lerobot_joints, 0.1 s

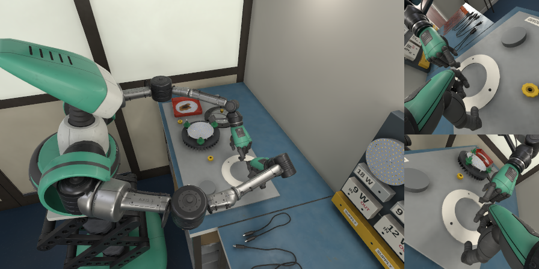R joints 95 27 -78 44 116 -83 -82, 644 -163 843, 1 1 -100, -10 100 1, 30, tips 16 16 107, 16 78 107, 6 44 74, -10 40 67, -21 39 60. L joints 99 17 -90 57 116 -62 -53, 627 -14 838, 0 1 -100, -9 100 1, 29, tips 16 -16 107, 16 -77 107, 6 -44 74, -10 -40 66, -21 -39 60. Torso joints 167. Base. Camera 296 -664 1605, 19 72 -67, 96 -27 -1
{"right_j1.pos": 94.6, "right_j2.pos": 27.4, "right_j3.pos": -78.4, "right_j4.pos": 44.3, "right_j5.pos": 116.2, "right_j6.pos": -83.3, "right_j7.pos": -81.8, "right_grip.pos": 31, "right_thumb_x.pos": 16.2, "right_thumb_y.pos": 16.1, "right_thumb_z.pos": 107.3, "right_index_x.pos": 16.1, "right_index_y.pos": 77.7, "right_index_z.pos": 107.5, "right_middle_x.pos": 5.8, "right_middle_y.pos": 43.5, "right_middle_z.pos": 74.2, "right_ring_x.pos": -9.8, "right_ring_y.pos": 40.3, "right_ring_z.pos": 66.7, "right_little_x.pos": -21.1, "right_little_y.pos": 39.0, "right_little_z.pos": 60.0, "left_j1.pos": 98.8, "left_j2.pos": 16.8, "left_j3.pos": -90.3, "left_j4.pos": 56.6, "left_j5.pos": 115.6, "left_j6.pos": -61.9, "left_j7.pos": -52.9, "left_grip.pos": 30, "left_thumb_x.pos": 15.7, "left_thumb_y.pos": -16.4, "left_thumb_z.pos": 107.0, "left_index_x.pos": 16.1, "left_index_y.pos": -77.5, "left_index_z.pos": 107.1, "left_middle_x.pos": 6.3, "left_middle_y.pos": -43.9, "left_middle_z.pos": 74.1, "left_ring_x.pos": -9.8, "left_ring_y.pos": -40.5, "left_ring_z.pos": 66.1, "left_little_x.pos": -21.2, "left_little_y.pos": -39.3, "left_little_z.pos": 59.7, "t1.pos": 167.3, "forward.pos": 0.0, "left.pos": 0.0, "turn_left.pos": 0.0}

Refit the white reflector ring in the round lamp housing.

{"right_j1.pos": 94.3, "right_j2.pos": 27.7, "right_j3.pos": -78.4, "right_j4.pos": 44.8, "right_j5.pos": 116.1, "right_j6.pos": -82.9, "right_j7.pos": -81.7, "right_grip.pos": 31, "right_thumb_x.pos": 16.3, "right_thumb_y.pos": 16.0, "right_thumb_z.pos": 107.4, "right_index_x.pos": 16.2, "right_index_y.pos": 78.1, "right_index_z.pos": 107.9, "right_middle_x.pos": 5.8, "right_middle_y.pos": 43.5, "right_middle_z.pos": 74.1, "right_ring_x.pos": -9.8, "right_ring_y.pos": 40.3, "right_ring_z.pos": 65.7, "right_little_x.pos": -20.8, "right_little_y.pos": 39.0, "right_little_z.pos": 60.1, "left_j1.pos": 98.5, "left_j2.pos": 16.7, "left_j3.pos": -90.3, "left_j4.pos": 56.5, "left_j5.pos": 115.4, "left_j6.pos": -61.7, "left_j7.pos": -53.0, "left_grip.pos": 31, "left_thumb_x.pos": 15.6, "left_thumb_y.pos": -16.4, "left_thumb_z.pos": 106.9, "left_index_x.pos": 16.2, "left_index_y.pos": -77.6, "left_index_z.pos": 107.0, "left_middle_x.pos": 5.5, "left_middle_y.pos": -43.9, "left_middle_z.pos": 74.2, "left_ring_x.pos": -9.9, "left_ring_y.pos": -40.8, "left_ring_z.pos": 66.1, "left_little_x.pos": -20.6, "left_little_y.pos": -38.6, "left_little_z.pos": 59.2, "t1.pos": 167.2, "forward.pos": 0.1, "left.pos": 0.1, "turn_left.pos": 0.0}
